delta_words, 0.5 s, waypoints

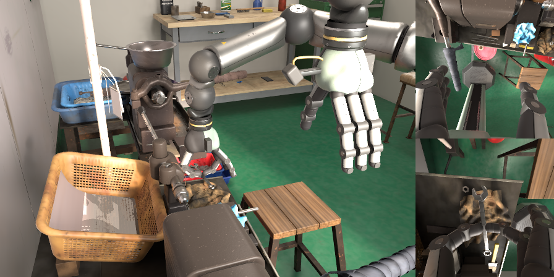R -23 536 892, 0 100 -1, 92 0 38, 2, tips 0 -12 129, 23 83 143, 0 8 130, -23 83 143. L 193 261 544, 0 100 0, -31 0 95, 126, tips 0 76 145, 23 -74 147, 0 -74 147, -23 -74 147. Camera 1342, -1 43 90, 100 2 0

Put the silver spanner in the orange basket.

R left 1 up 180 near 35 ccw 30 tipleft 6 close 2t500502499i500500500m500496498r500500500 L right 0 tipaway 0
